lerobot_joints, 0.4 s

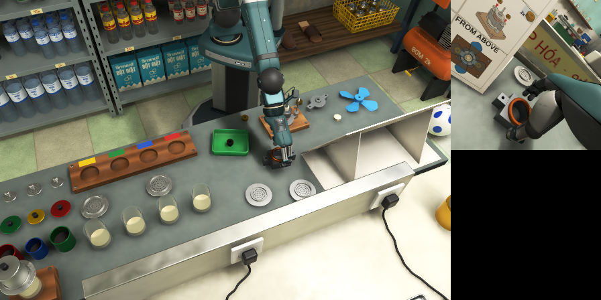R joints -39 33 91 19 0, 553 415 845, 0 0 -100, 78 63 0, 71, tips 15 4 125, 24 90 126, 7 90 125. Torso joints 470. Base. Camera 1287 560 1784, -56 -26 -79, -42 91 0
{"j1.pos": -38.7, "j2.pos": 32.7, "j3.pos": 91.0, "j4.pos": 19.3, "j5.pos": -0.1, "grip.pos": 74, "thumb_x.pos": 15.3, "thumb_y.pos": 4.0, "thumb_z.pos": 124.6, "index_x.pos": 24.1, "index_y.pos": 89.9, "index_z.pos": 125.7, "middle_x.pos": 6.7, "middle_y.pos": 90.0, "middle_z.pos": 125.5, "t1.pos": 470.5, "forward.pos": 0.0, "left.pos": 0.0, "turn_left.pos": 0.0}

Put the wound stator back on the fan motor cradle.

{"j1.pos": -38.7, "j2.pos": 33.8, "j3.pos": 91.6, "j4.pos": 17.4, "j5.pos": -0.1, "grip.pos": 74, "thumb_x.pos": 15.4, "thumb_y.pos": 3.9, "thumb_z.pos": 124.6, "index_x.pos": 24.1, "index_y.pos": 90.0, "index_z.pos": 125.7, "middle_x.pos": 6.6, "middle_y.pos": 90.2, "middle_z.pos": 125.5, "t1.pos": 470.5, "forward.pos": 0.0, "left.pos": 0.0, "turn_left.pos": 0.0}
